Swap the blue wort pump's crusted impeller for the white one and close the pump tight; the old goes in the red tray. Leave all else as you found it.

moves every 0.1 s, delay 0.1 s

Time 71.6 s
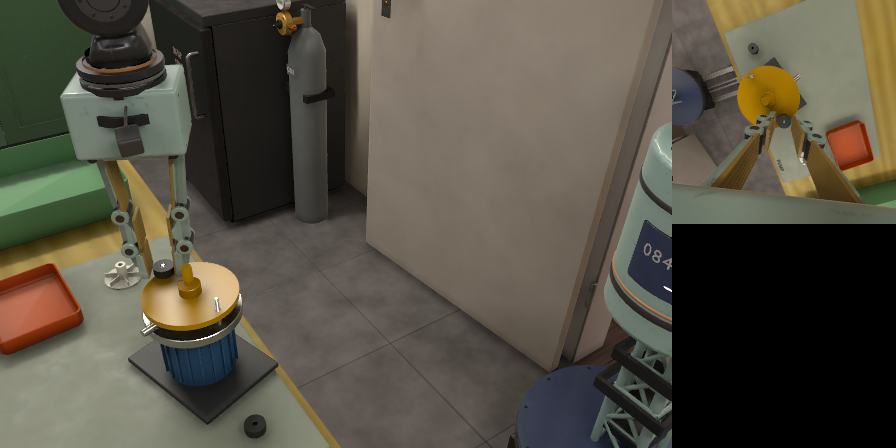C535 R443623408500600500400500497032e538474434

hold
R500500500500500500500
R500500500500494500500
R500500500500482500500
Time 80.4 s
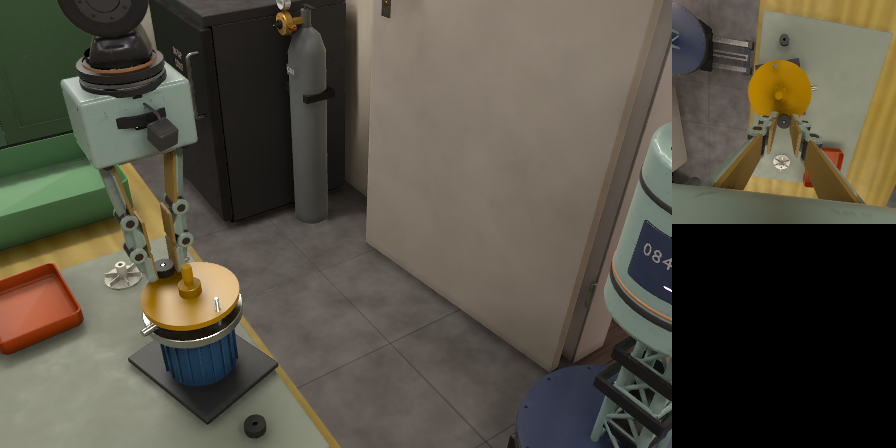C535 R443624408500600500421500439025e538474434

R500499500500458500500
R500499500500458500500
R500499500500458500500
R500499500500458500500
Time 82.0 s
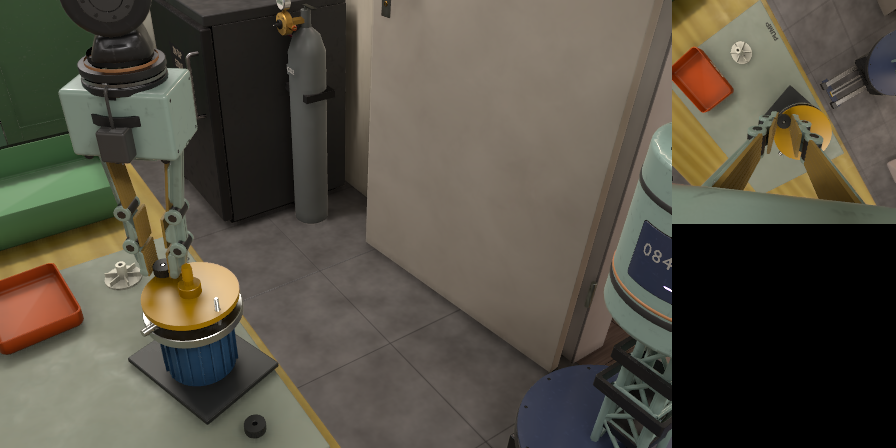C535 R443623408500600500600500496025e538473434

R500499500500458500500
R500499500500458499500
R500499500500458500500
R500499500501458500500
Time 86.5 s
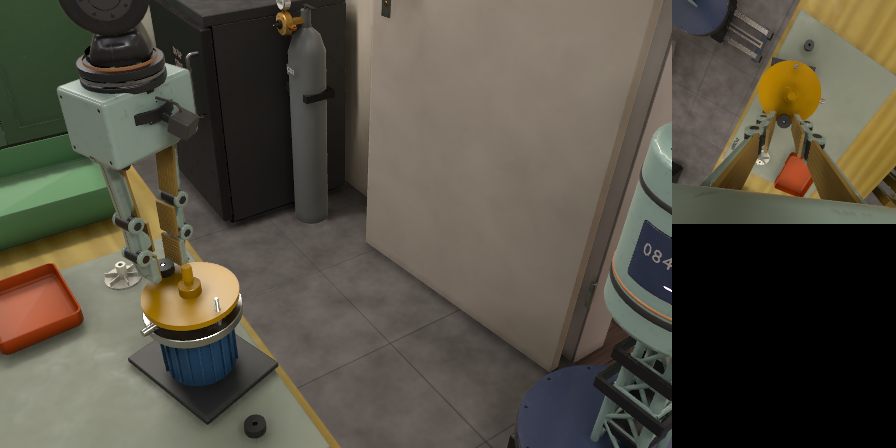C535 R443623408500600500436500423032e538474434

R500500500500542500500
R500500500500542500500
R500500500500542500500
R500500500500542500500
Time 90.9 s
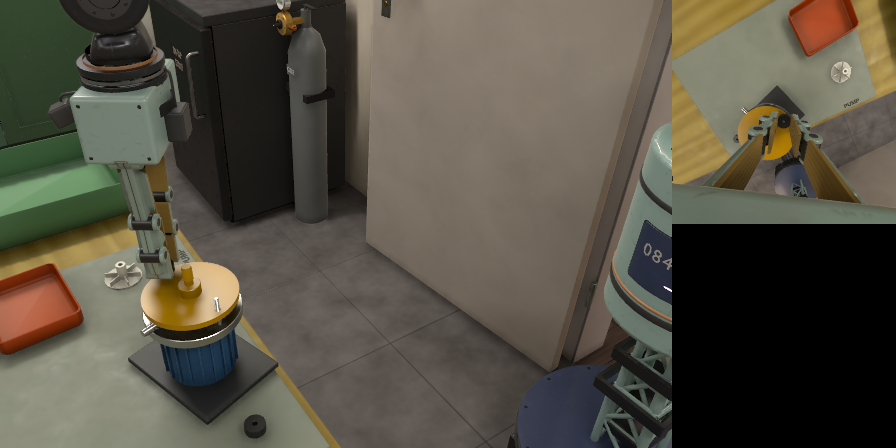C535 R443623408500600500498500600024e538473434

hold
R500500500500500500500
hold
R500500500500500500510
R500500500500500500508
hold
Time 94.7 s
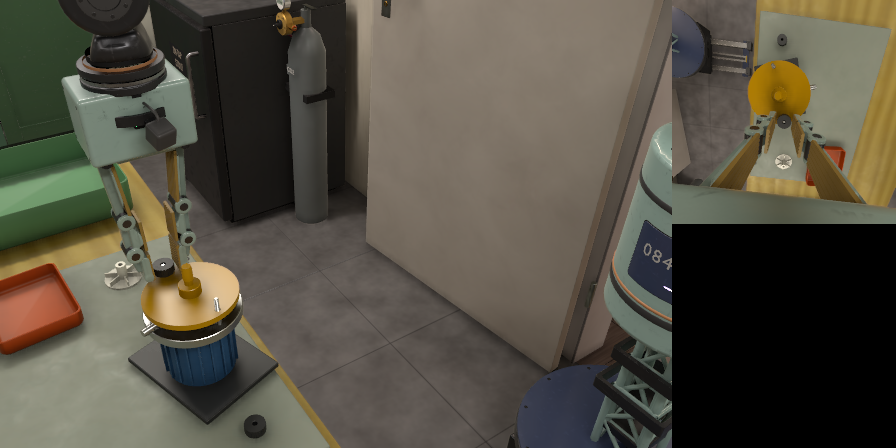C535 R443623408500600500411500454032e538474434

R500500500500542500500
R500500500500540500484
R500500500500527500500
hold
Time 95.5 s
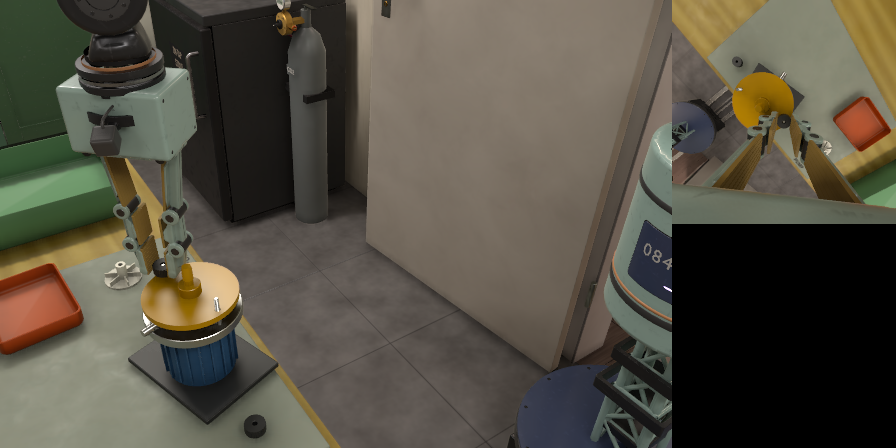C535 R443623408500600500402500519025e538474434

R500500500500460500500
R500500500500458500500
R500500500500458500500
R500500500500458500500
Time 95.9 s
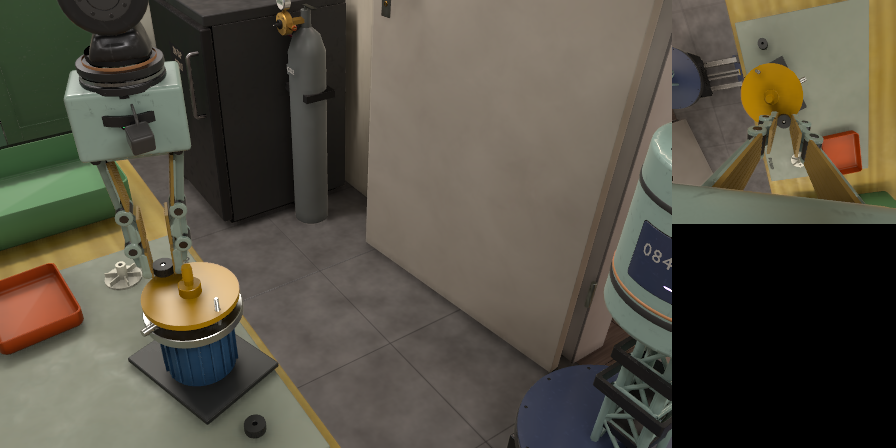C535 R443623408500600500406500466025e538474434

R500500500500458500500
R500500500500458500500
R500500500500458500500
R500500500500458500500
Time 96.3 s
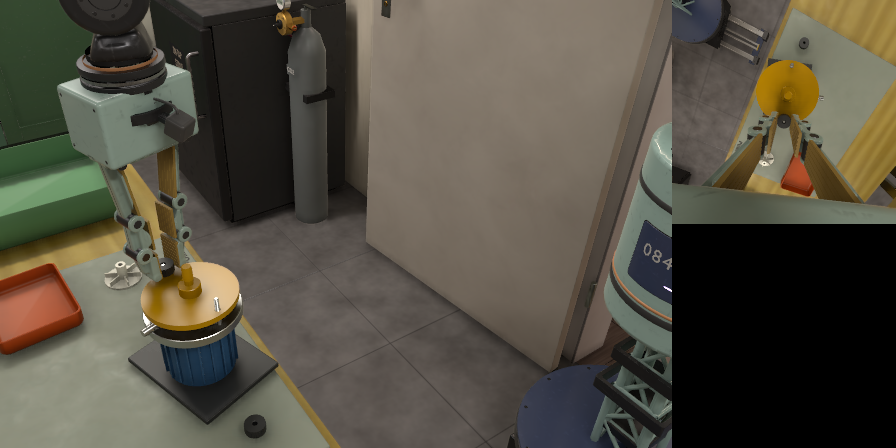C535 R443623408500600500442500418025e538473434

R500500500500458500500
R500500500500458499500
R500500500500458499500
R500500500500458500500
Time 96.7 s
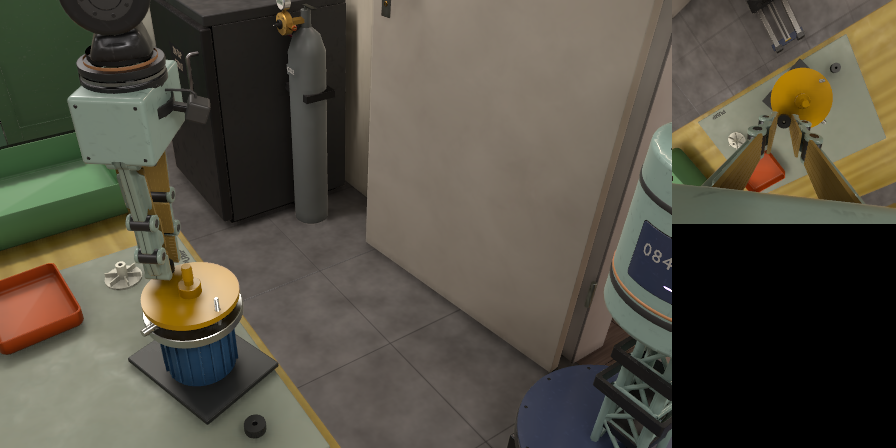C535 R443623408500600500499500400025e538473434

R500500500500459500500
R500500500500458500500
R500500500500458500500
R500500500500458500500
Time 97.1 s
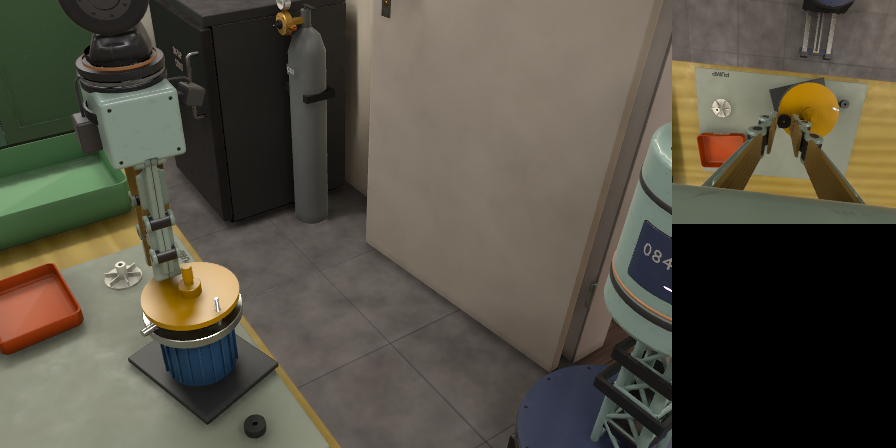C535 R443623408500600500557500418025e538473434

R500500500500458500500
R500500500500458500500
R500500500500458500500
R500500500500458500500
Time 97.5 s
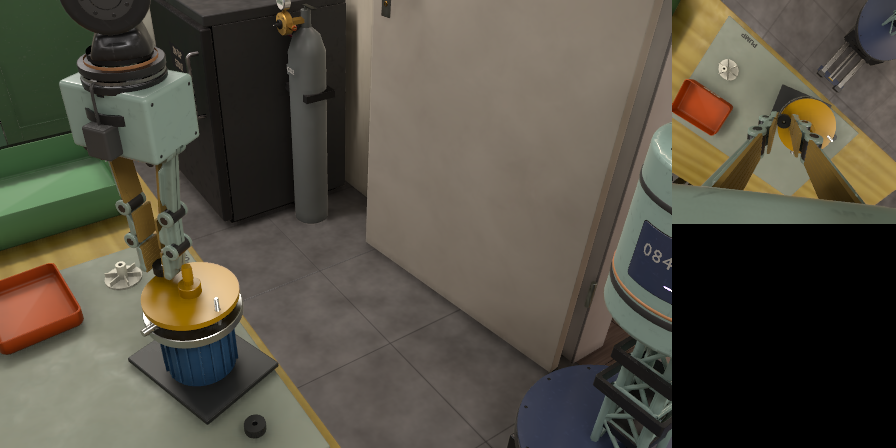C535 R443623408500600500594500465025e538473434

R500500500500458499500
R500500500500458499500
R500500500500458500500
R500500500500458500500
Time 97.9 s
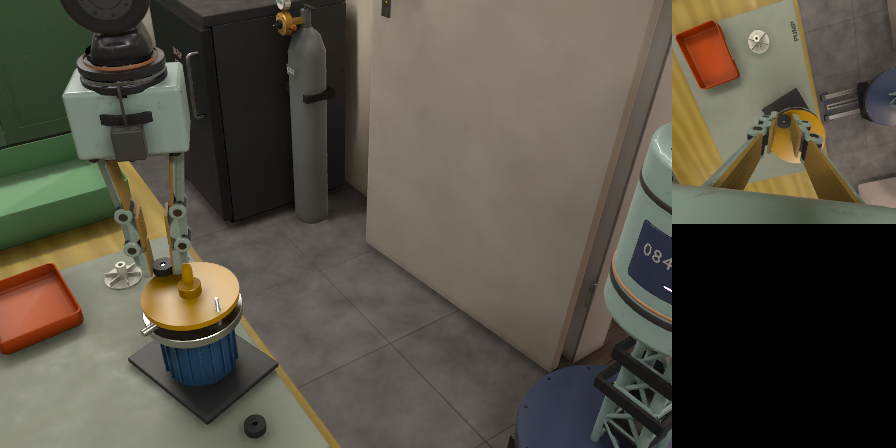C535 R443623408500600500597500525025e538473434

R500500500500458499500
R500500500500458499500
R500500500500458500500
R500500500501458500500
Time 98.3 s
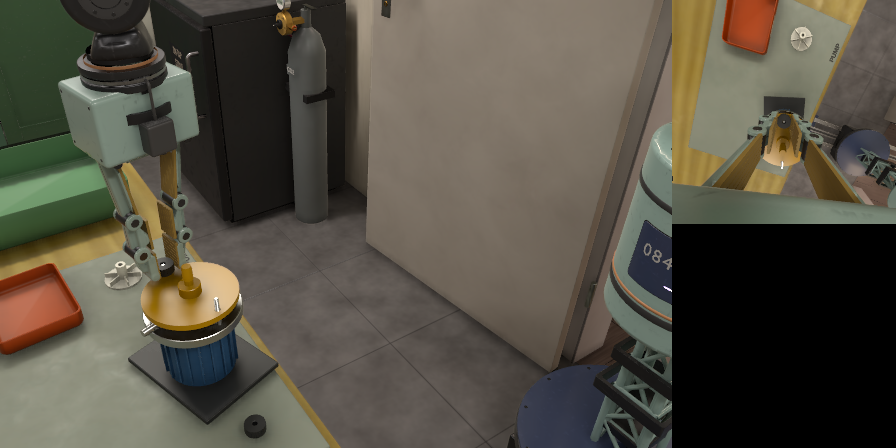C535 R443623408500600500565500576025e538473434

R500499500501458500500
R500499500500458500500
R500498500500467500500
R500497500500483500500
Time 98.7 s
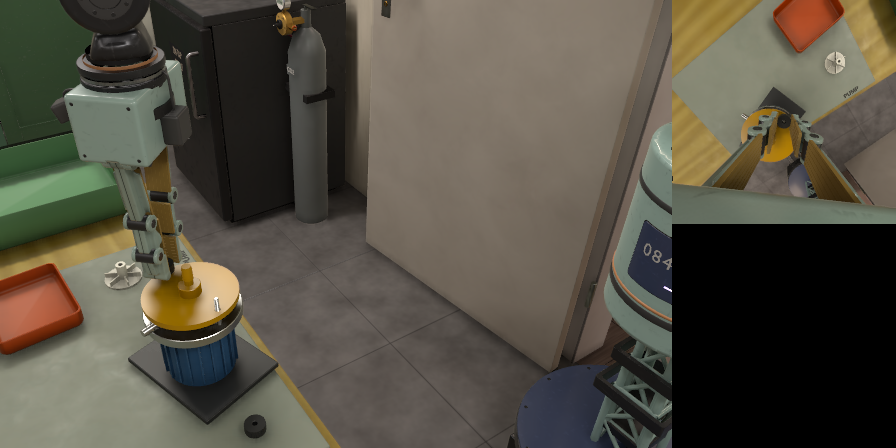C535 R443623408500600500510500599025e538473434

R500497500
R500498500
hold
hold
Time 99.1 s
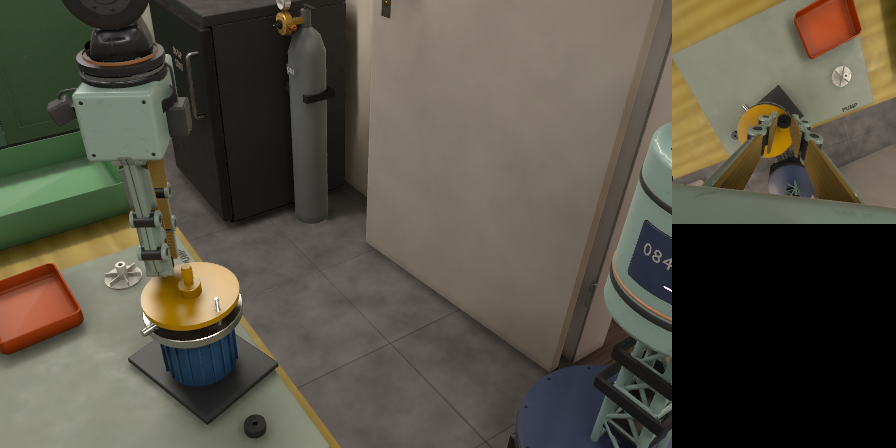C535 R443622408500600500495500600025e539473434

hold
hold
R500501500
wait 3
R500492500
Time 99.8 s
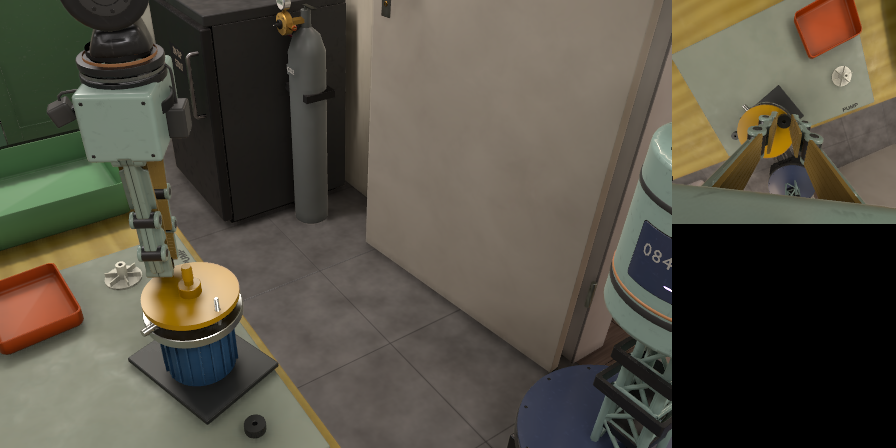C535 R443622408500600500495500600025e538473434

R500485500500501500500
R498480501500506500500
R494485502500513499500
R487493503500522499500
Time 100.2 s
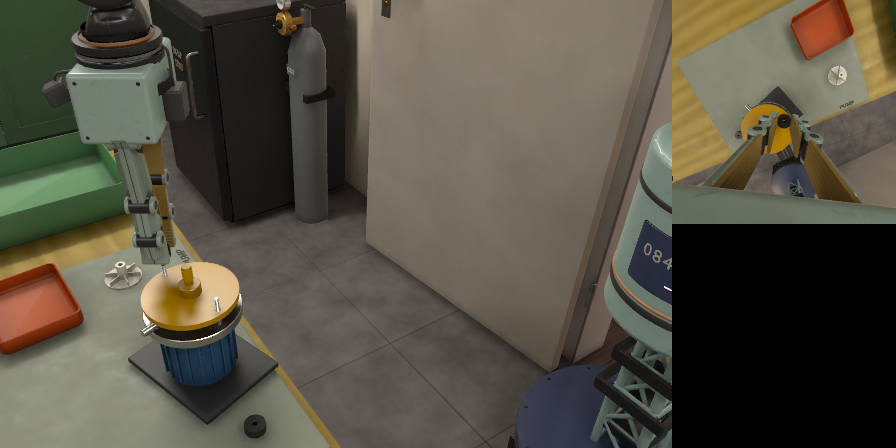C535 R442616408499600500501500600025e540471434

R480502505500529499500
R478510505500535500500
R480514505500538501500
R484515503500539502500
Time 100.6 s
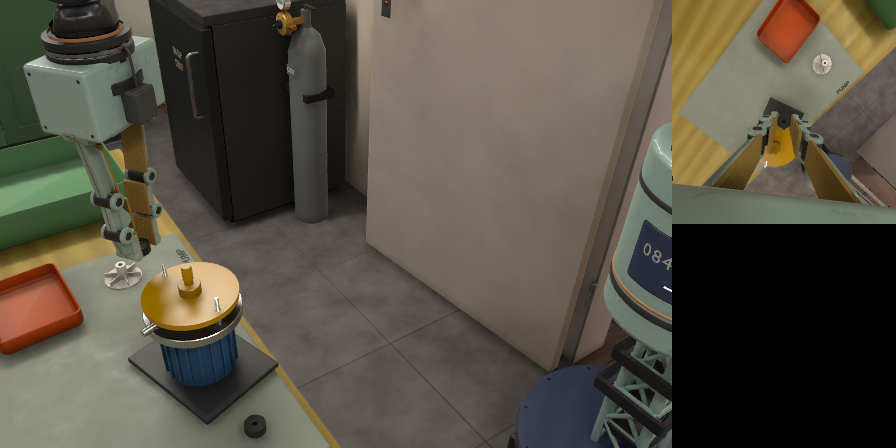C535 R435617410501600500544499590025e536476435

R485516503500539502500
R487517503500539501500
R488517503500539501500
R490517503500539501500
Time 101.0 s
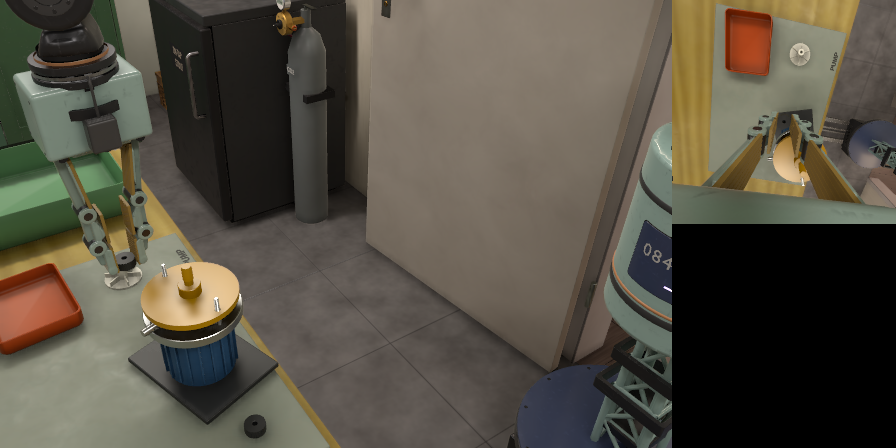C535 R429624411501600500585499552025e530483436

R491518503500539501500
R492517502500538501500
R493518502500538501500
R493519501500539501500
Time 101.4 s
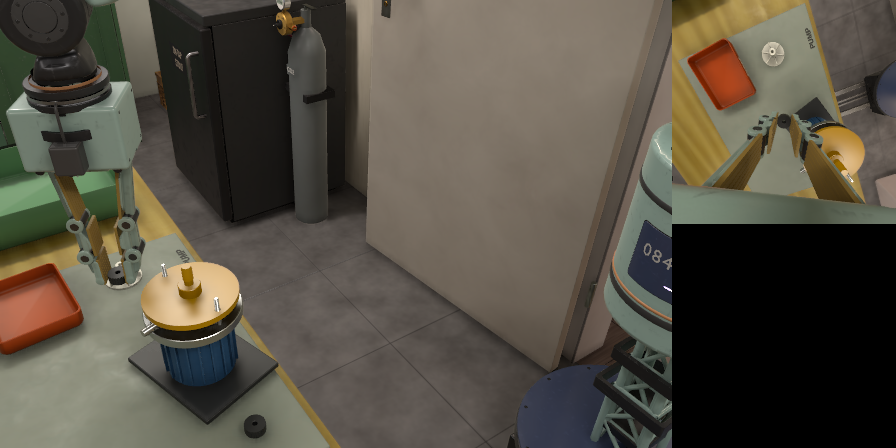C535 R425631412500600500600500499025e526489436

R494519501500539500500
R495520501500539500500
R495521501500538500500
R496521501500538501500
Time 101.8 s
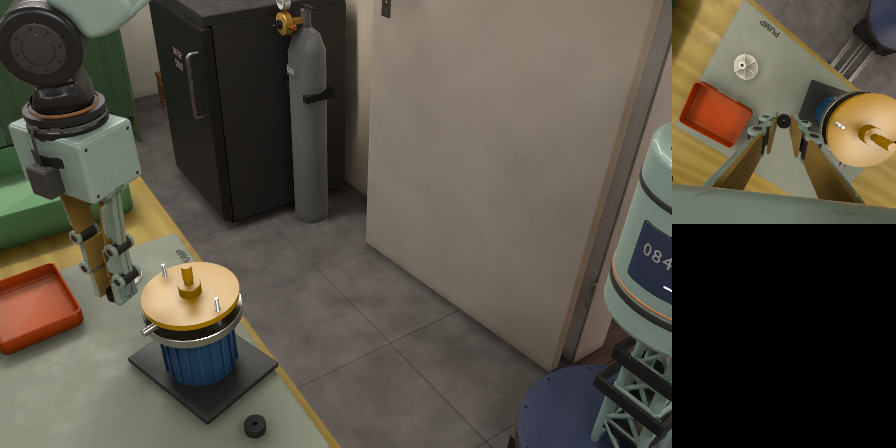C535 R423639413501600500584499446025e522495436

R497523501500538501500
R497525501500537501500
R498525500500535501500
R499524500500527500500
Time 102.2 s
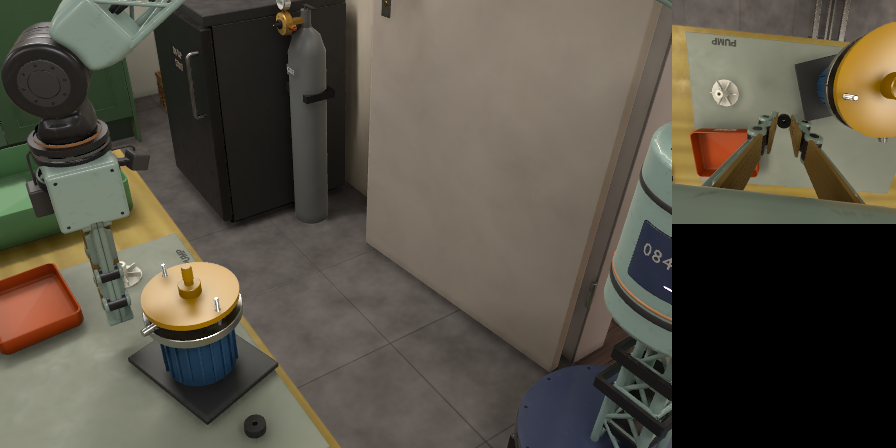C535 R421649413500600500544500410025e519501435

R500521500500518500500
R500516500500509501500
R500513500500503501500
R500507500
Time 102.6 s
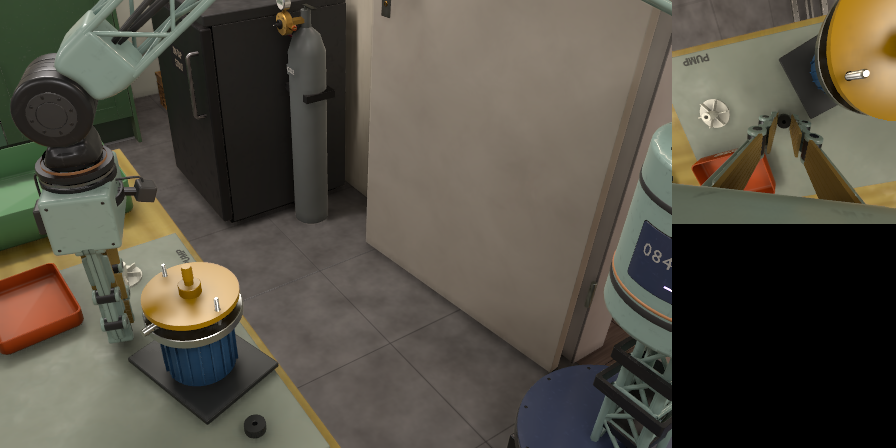C535 R421657413500600500522500402025e516506435

hold
hold
R500501500500500500513
hold
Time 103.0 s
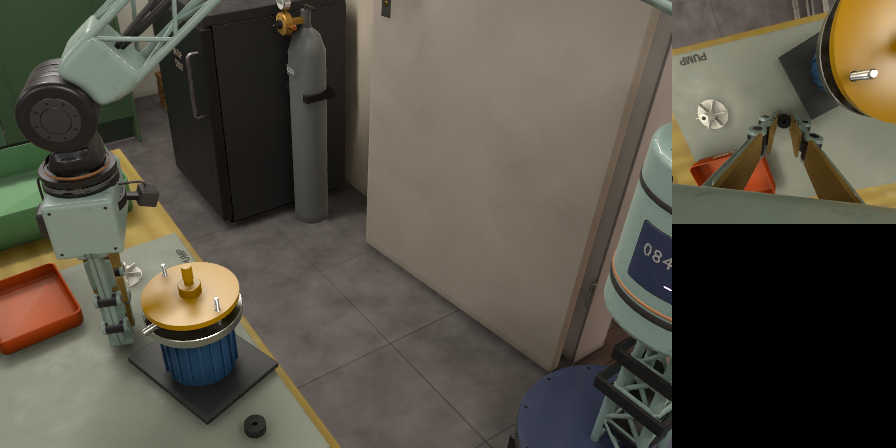C535 R421658413500600500522500402025e516507435

hold
hold
hold
hold
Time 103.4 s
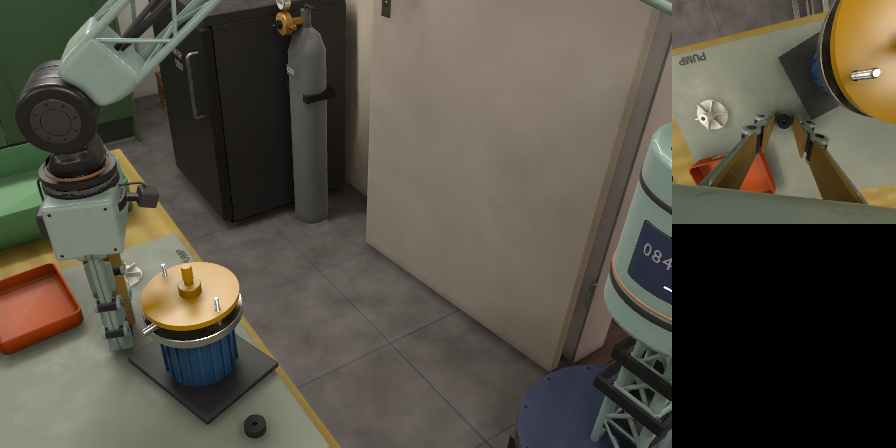C535 R421658413500600500522500402038e516507435

R500493500500501500500
R500483500499503501500
R501469500497512502500
R502459500493525505500
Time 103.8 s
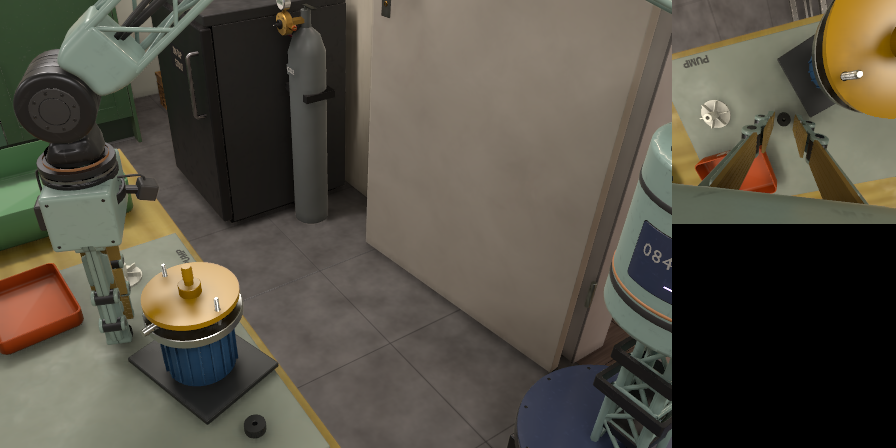C535 R421654413499600499519499402038e517505435

R503454499489535506500
R505454499486540506500
R506459499484541504500
R509461498482541502500
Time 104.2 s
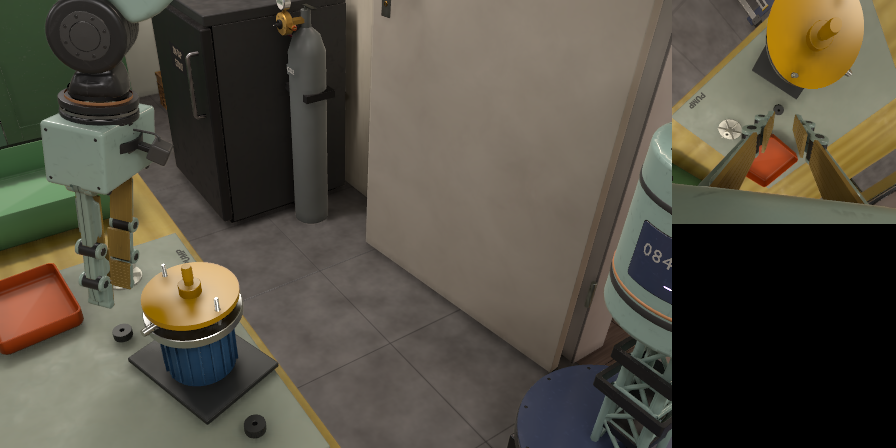C535 R423636413486598487469483406038e527486441

R511463498480541500500
R513465498479540499500
R515469498479538498500
R517472496479534497500
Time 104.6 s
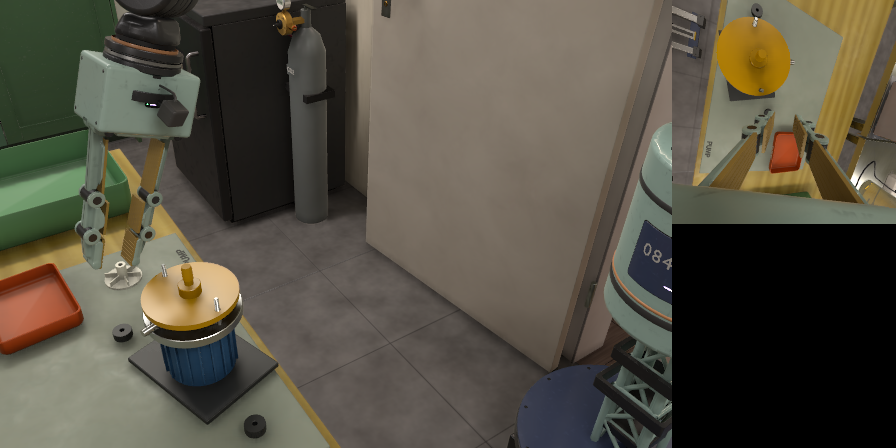C535 R427621412473592472424462447038e539469448

R517476496479531496500
R517479497480527495500
R518482497481524495500
R519485496481522494500
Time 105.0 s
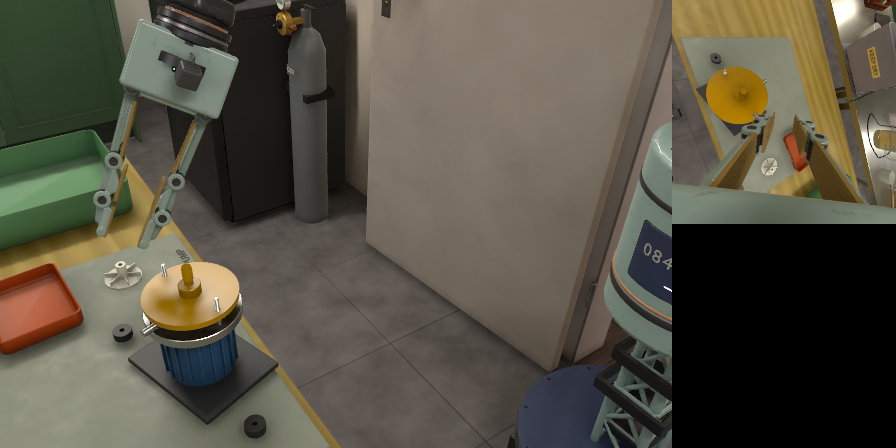C535 R435611410462584462409458497038e549458453

R521487495481521494500
R522489494481521493500
R525491494480521493500
R527495493479520492500
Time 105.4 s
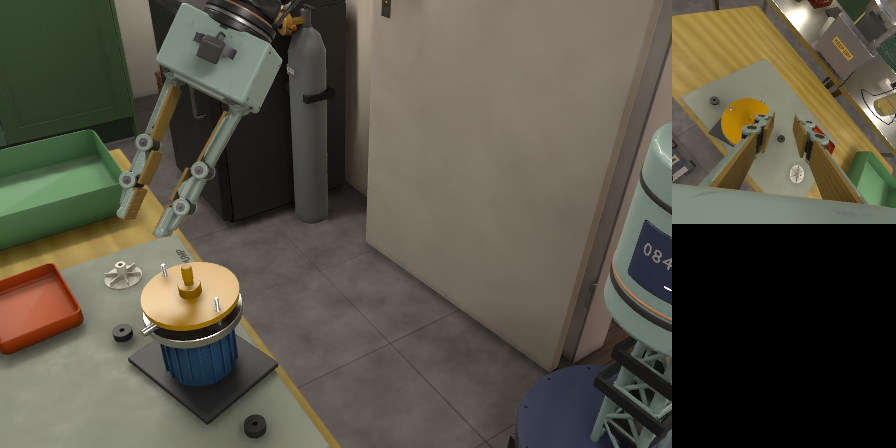C535 R444606408455576453412470536038e556451456

R530499493479519492500
R527506492480517492500
R521512491483514493500
R511515492488509495500
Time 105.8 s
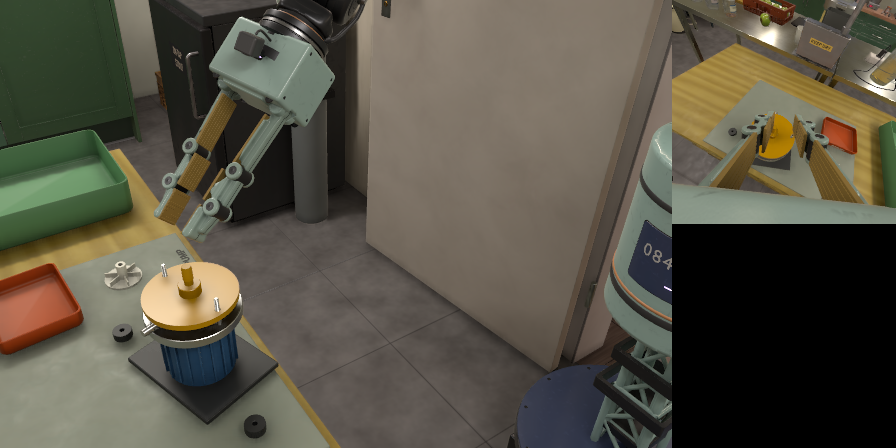C535 R455606406448567447424493564038e560448457

R503514494
R498510497
R498506498
hold
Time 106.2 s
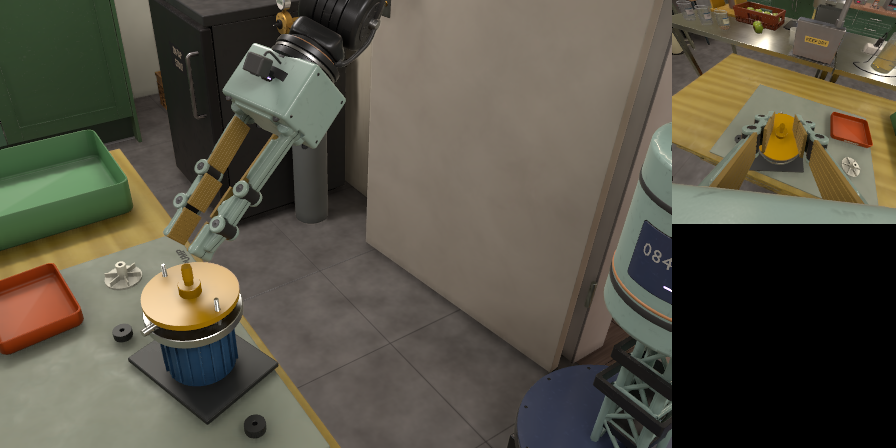C535 R456611404447564444427500569038e556452456

hold
hold
R495505496
R492510492
R493517492
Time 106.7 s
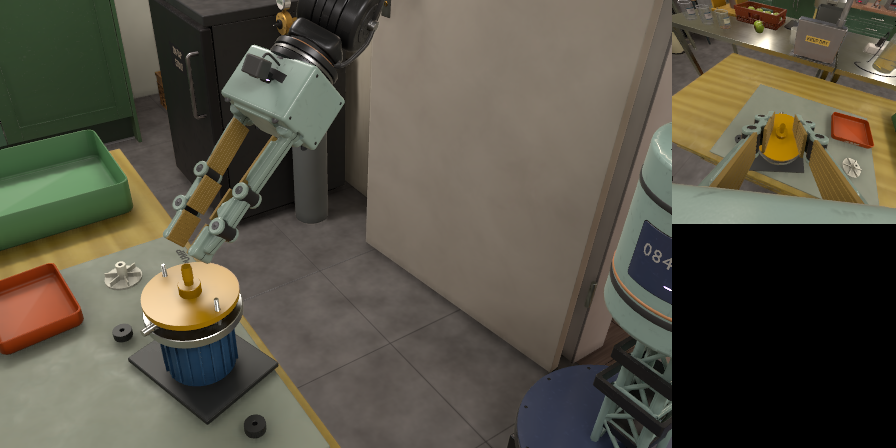C535 R456612403448564444427500568038e554453456

R498519497
R499517500
R500514500
R500508500
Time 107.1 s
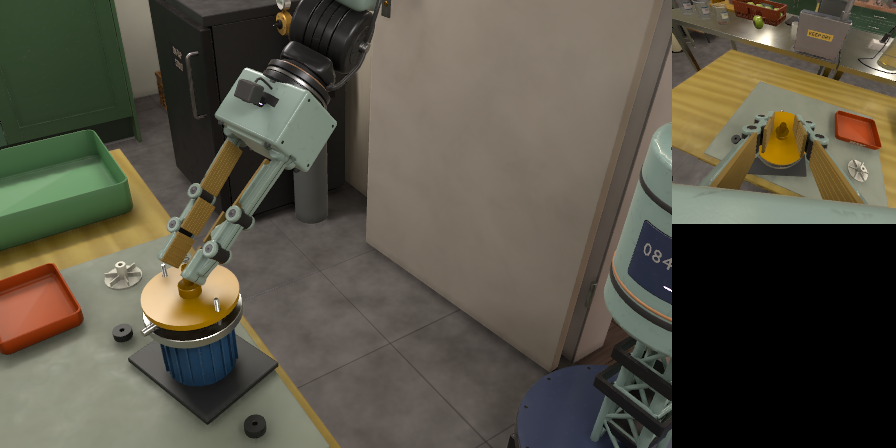C535 R454619401448565444427500568038e549458454

hold
hold
R501500500500500500462
hold
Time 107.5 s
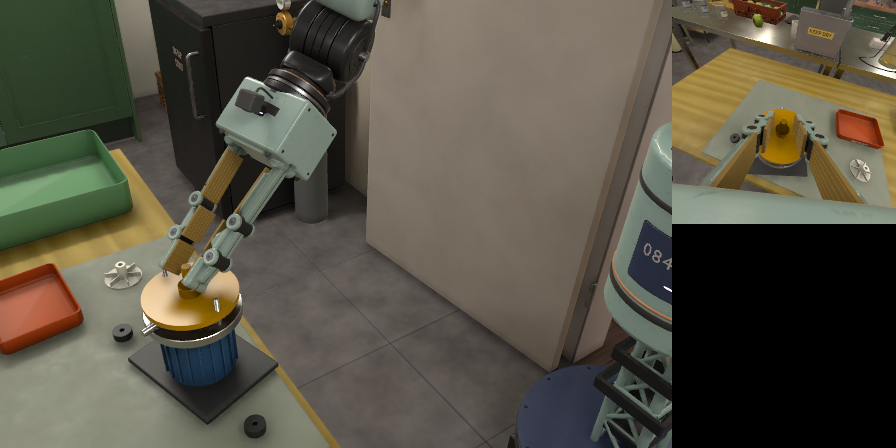C535 R454621401448564444427500568038e547459454

R500500500
hold
hold
hold
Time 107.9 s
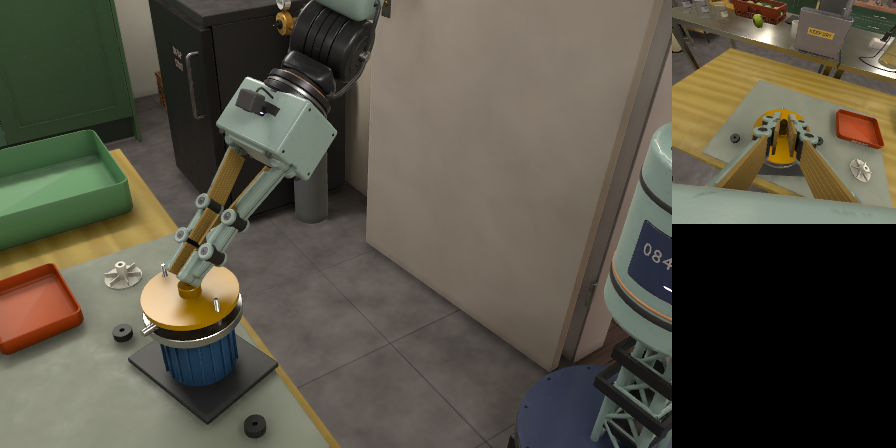C535 R454621401448564444427500568013e547459454

hold
hold
R500492500
R500484500
R501478500
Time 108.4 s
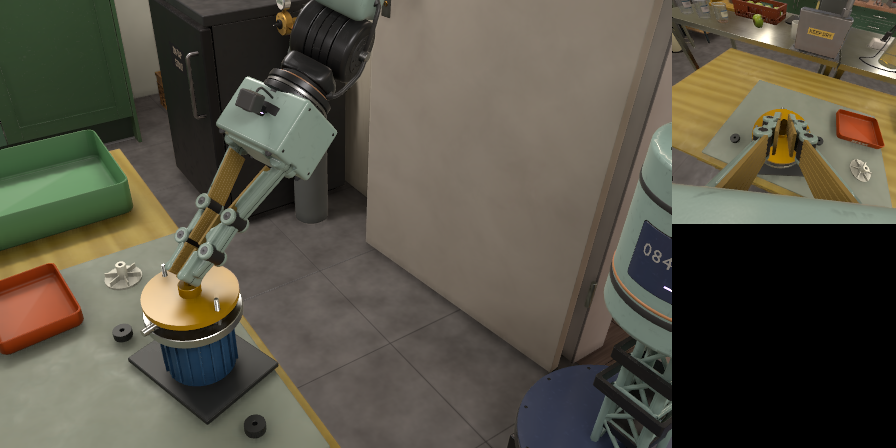C535 R454620401448564444427500568012e548459454

R499478500
R491480498500499500500
R481482497500497500500
R466489494501494499500
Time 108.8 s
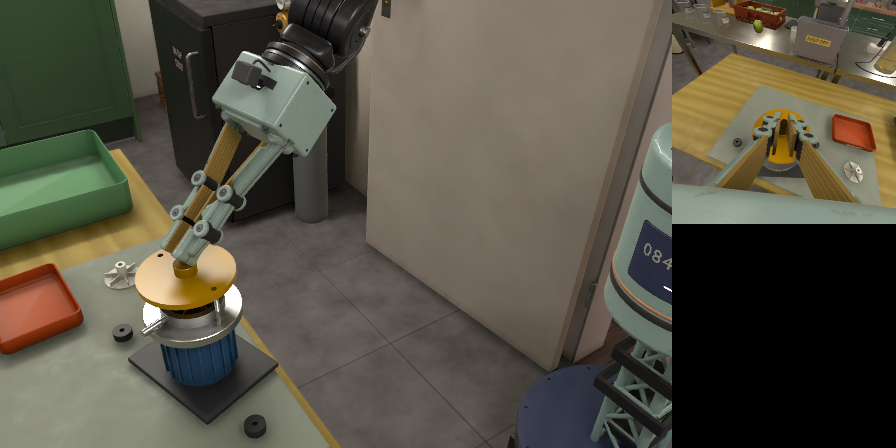C535 R453611401448565444427500568012e554453455

R454496492500492500500
R444507490500490500500
R442516490500488501500
R445526489499487502500
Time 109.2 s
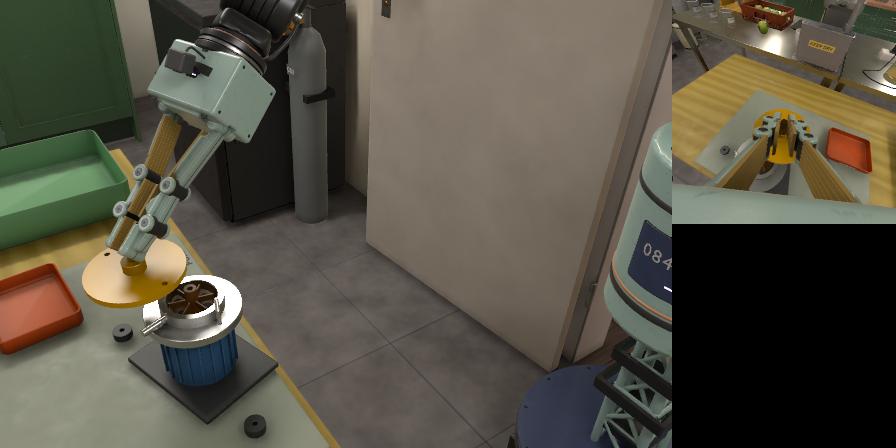C535 R436610398457567440419501559012e546461456

R450533490498488503500
R458540491497489503500
R466546493497489503500
R475551494497490503500
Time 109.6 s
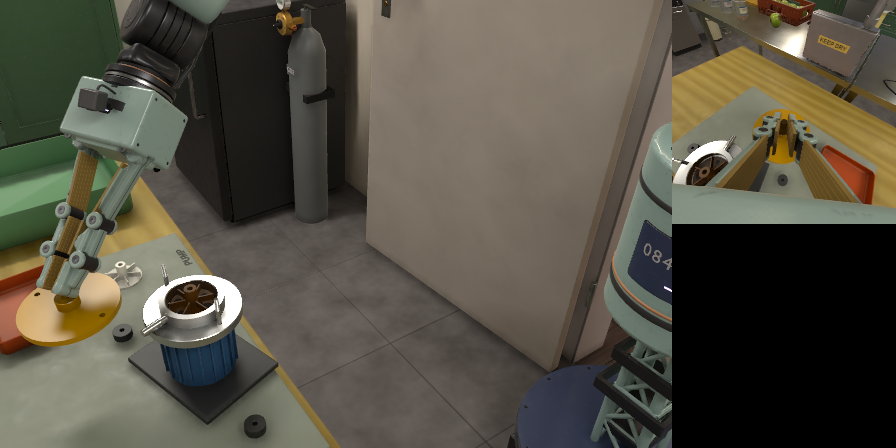C535 R415623394470568433409501542012e526484457

R483555496497491503500
R491550497497494503500
R496541498497496502500
R499529499
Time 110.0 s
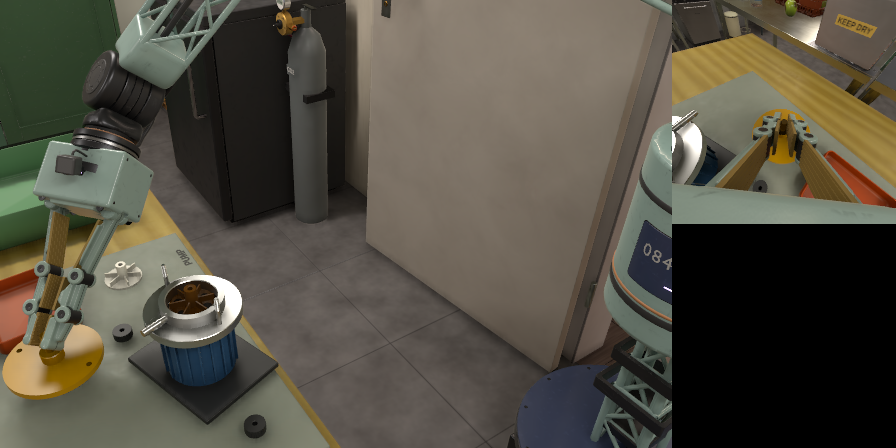C535 R407644392479565427404501529012e512509459

R501520499500500501500
R501510500
R501503500
hold
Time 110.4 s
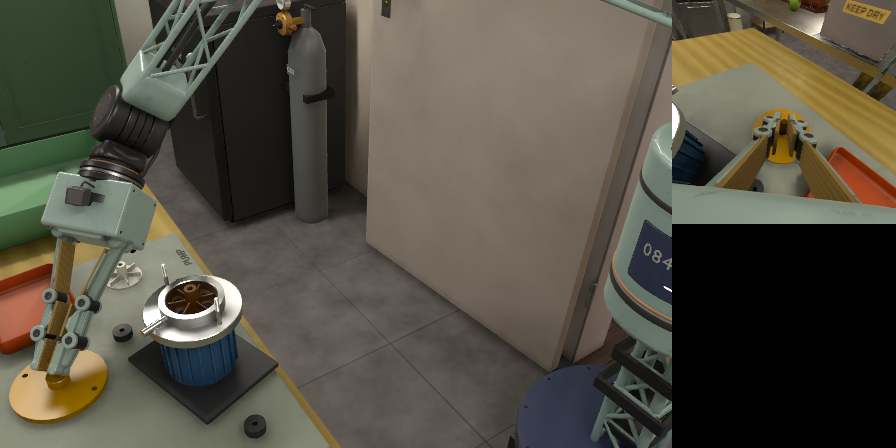C535 R407653392479564426404500527012e509516459

hold
R500501500500499500522
hold
hold
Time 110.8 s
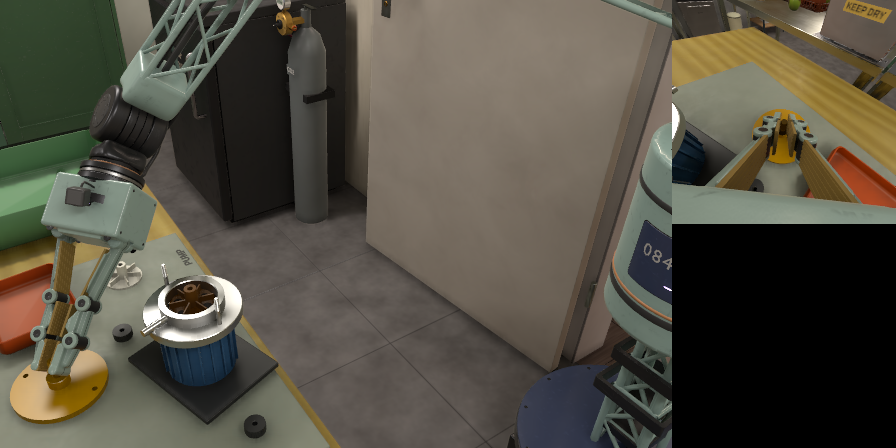C535 R407653392479564426404500527012e509516459

hold
hold
hold
R500497500
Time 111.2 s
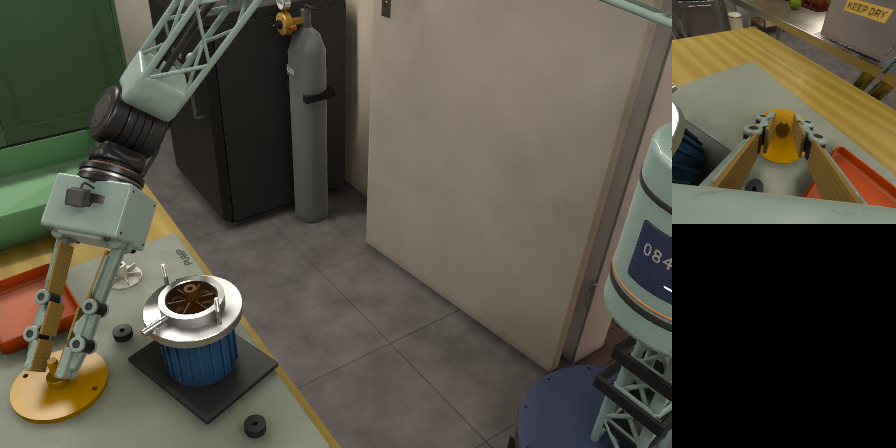C535 R407653392479564426404500527034e509516459

R500489500
R501480500
R502475500500501500500
R506474501501502499495
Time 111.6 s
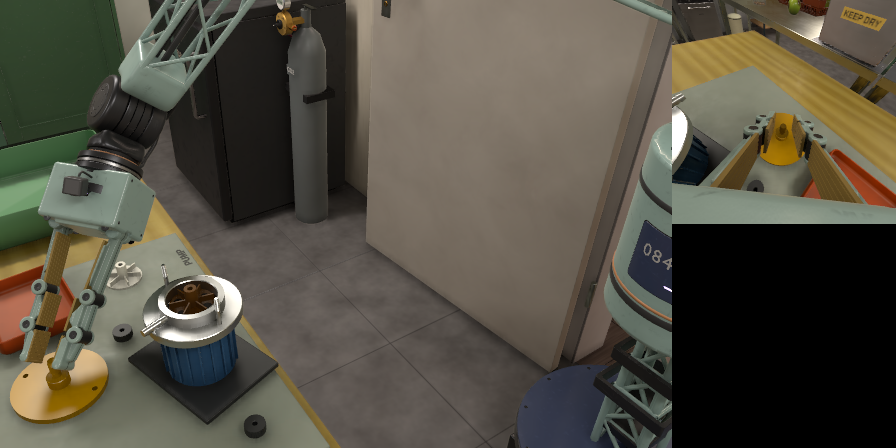C535 R407648392479564426404500527034e510513459

R515473503501504499500
R526472506501507500500
R537470509501510500500
R544468510501512500500
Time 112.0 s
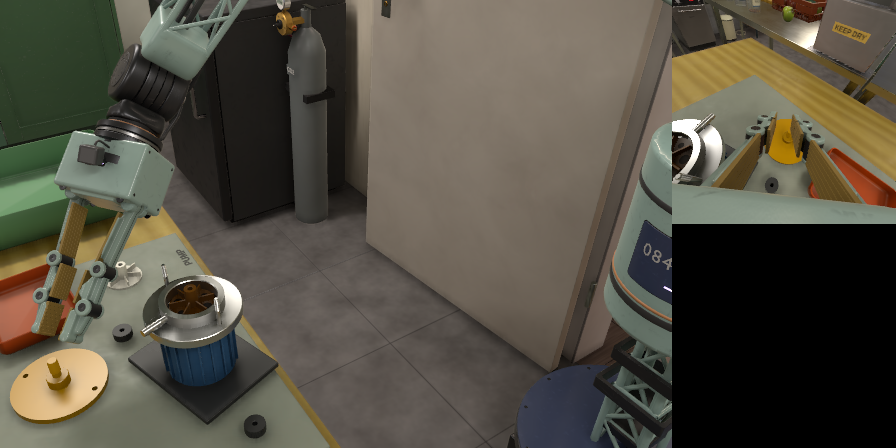C535 R414637394473564429406499535029e517499459

R549469511500514499500
R550471511500514499500
R552473511499514499500
R551475510499513499500
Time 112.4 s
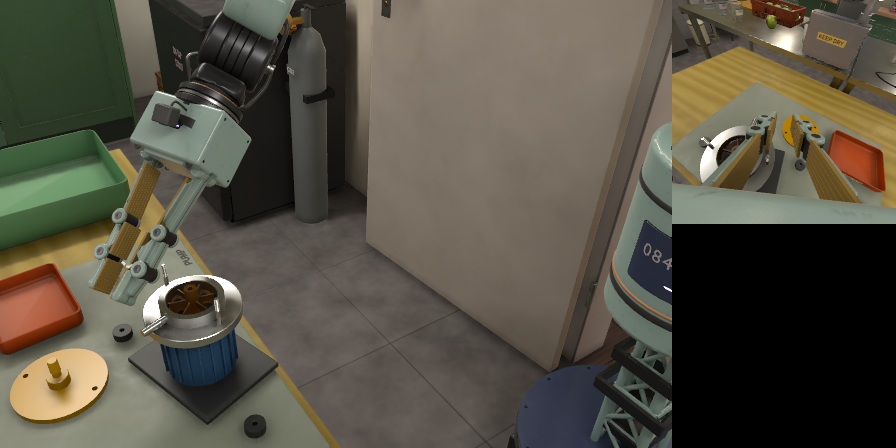C535 R434624399457563436416498555029e533474458

R547480509499511499500
R540486507498508499500
R530494503498505499500
R519503500499502499500
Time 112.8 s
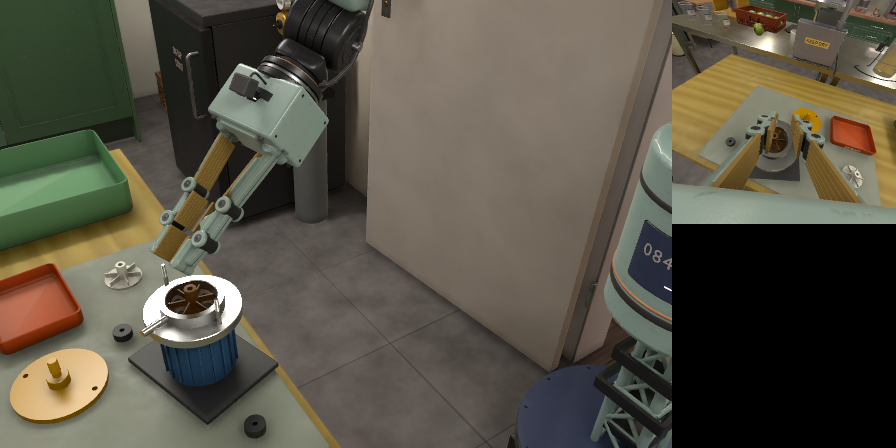C535 R453616403446561442426499568029e548459457

R508507497
R500509497
R498507497
R499503498
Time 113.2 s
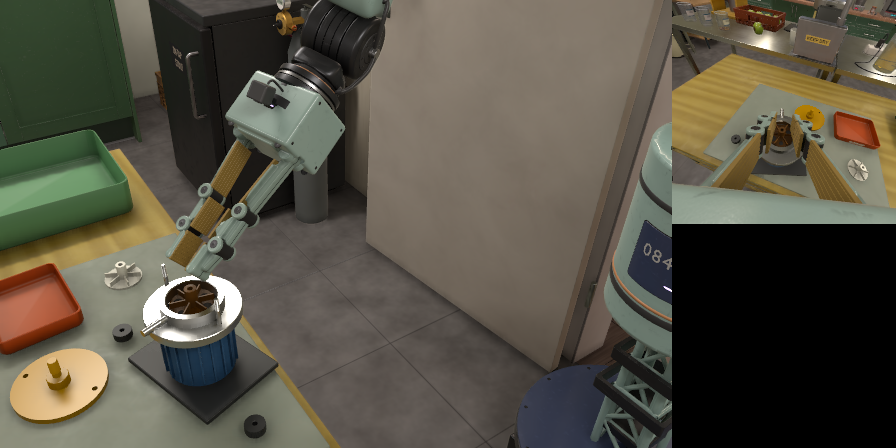C535 R456619403446561442427500568029e548458456

R500500500500500500500
hold
hold
R498509498
R496518496
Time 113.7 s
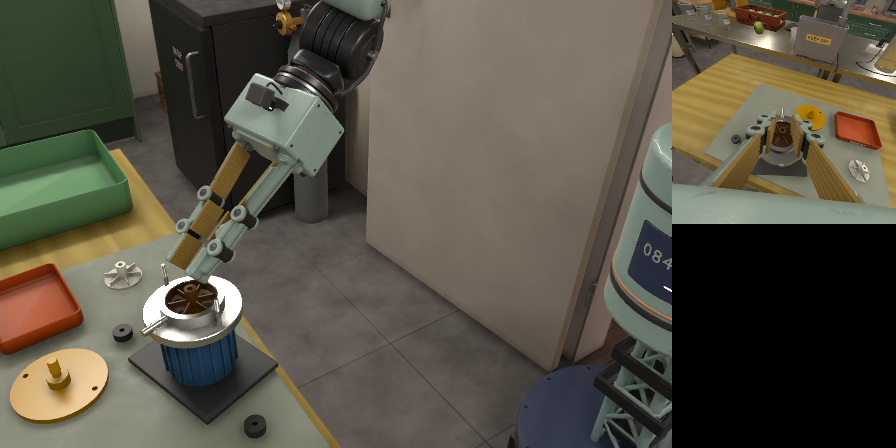C535 R456619402446561442427500568029e548459456

R496522496
R498517499
R500508501
R500504500
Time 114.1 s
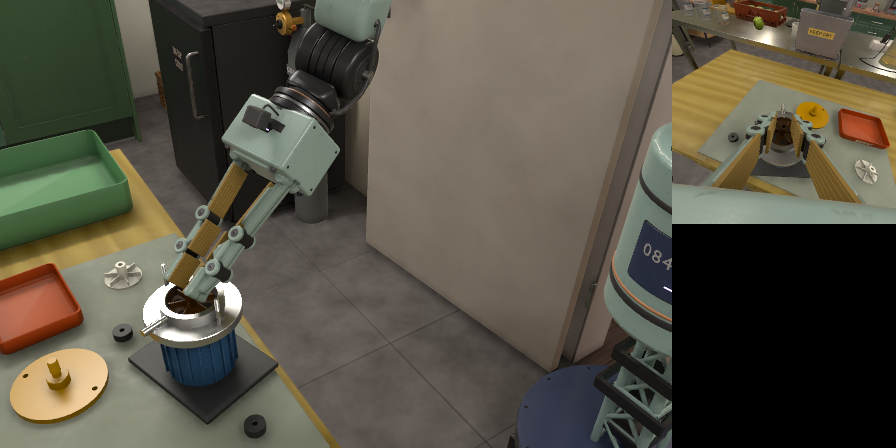C535 R454626401446561442427500568029e542464455

hold
R500499500500500500471
hold
hold
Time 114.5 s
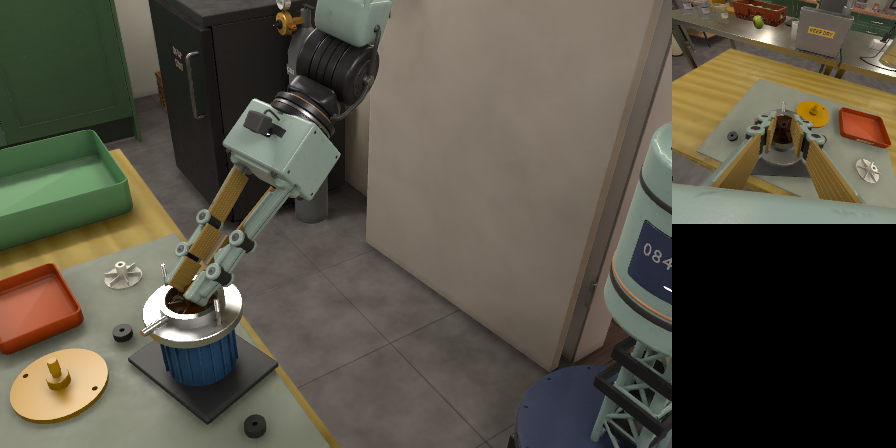C535 R454627401446561442427500568029e541465455

hold
hold
hold
hold
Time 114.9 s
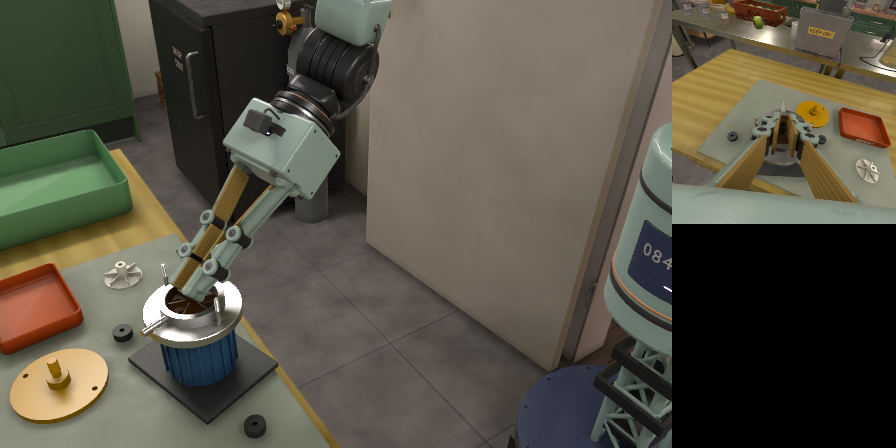C535 R454627401446561442427500568014e542465455

hold
R500499500
R500497500
R500494500
R500492500
R500489500
